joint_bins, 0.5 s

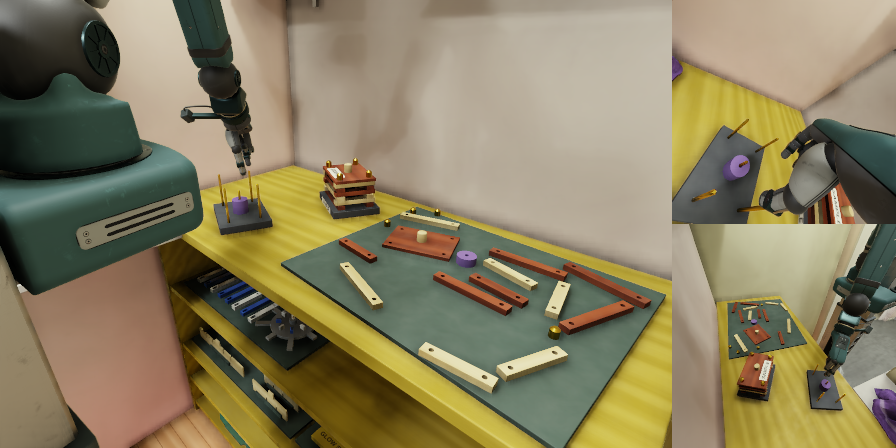R joints -31 37 119 -14 -10, 507 275 151, 7 -8 -99, 79 62 1, 35, tips 15 12 124, 15 80 126, 6 44 74. Torso joints 756. Base. Camera -106 -461 424, 72 55 -42, 60 -80 -1

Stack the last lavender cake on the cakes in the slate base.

175 126 146 112 131 92 128 128 128 128 128 128 128 128 128 128 128 128 128
